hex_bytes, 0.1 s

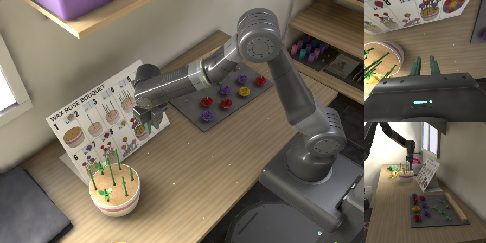R -106 971 812, 0 100 0, 76 0 65, 22. Base. Camera 1988, 0 76 65, 100 0 0

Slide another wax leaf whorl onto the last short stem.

88890584B7F680C785CC9800800800
